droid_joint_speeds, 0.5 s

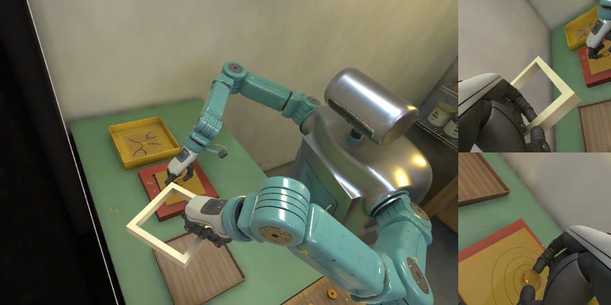R joints 117 43 -102 105 -111 58 -132, 602 -154 52, -1 -3 -100, 93 36 -2, 12, tips 18 27 108, 18 62 109, 6 45 63. L joints 128 30 -75 57 105 -86 -17, 642 183 303, 0 0 -100, -64 77 -1, 0, tips 18 -35 106, 18 -58 109, 6 -35 74. Torso joints 162. Base. Camera 764 431 782, -35 -64 -68, -93 34 16

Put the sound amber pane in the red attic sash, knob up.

[0.00, 0.10, 0.00, 0.00, 0.04, -0.02, -0.12, 1.00, 0.000, 0.000, 0.000, 0.000, 0.000, 0.000, 0.000, 0.000, 0.000, 0.00, 0.00, 0.00, 0.00, 0.00, 0.00, 0.00, 1.00, 0.000, 0.000, 0.000, 0.000, 0.000, 0.000, 0.000, 0.000, 0.000, 0.000, 0.000, 0.000, 0.000]
